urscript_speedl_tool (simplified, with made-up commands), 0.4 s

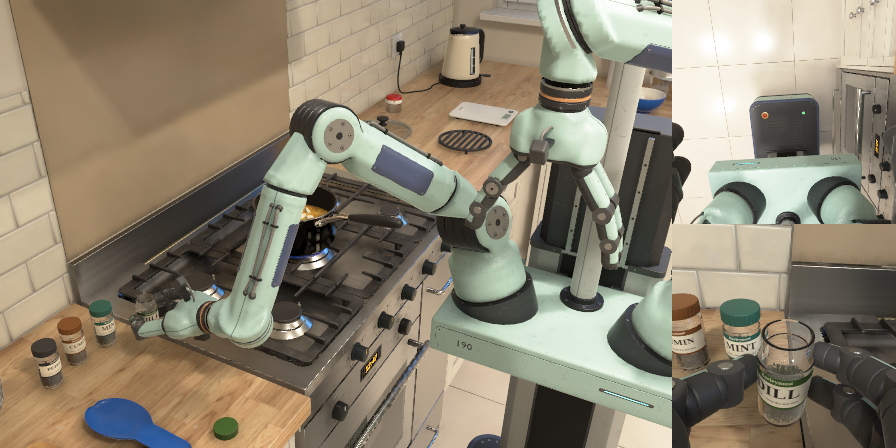R -373 834 1129, -78 34 53, 56 0 83, 35, tips 0 -29 176, 15 28 178, -15 29 178. L 273 458 800, 0 100 0, -87 0 49, 152, tips 0 92 177, 15 -91 178, -15 -91 178. Camera 911, 0 49 87, 100 0 0

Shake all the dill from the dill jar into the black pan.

right: speedl(in_tool([0.087, 0.001, -0.031, 0.00, 0.00, 0.00]), a=5)
right: rq_move(220)
right: set_thumb([0.000, 0.000, 0.000])
right: set_index([0.000, 0.000, 0.000])
right: set_middle([0.000, 0.000, 0.000])
left: speedl(in_tool([0.000, 0.000, 0.000, 0.00, 0.00, 0.00]), a=5)
left: rq_move(0)
left: set_thumb([0.000, 0.000, 0.000])
left: set_index([0.000, 0.000, 0.000])
left: set_middle([0.000, 0.000, 0.000])
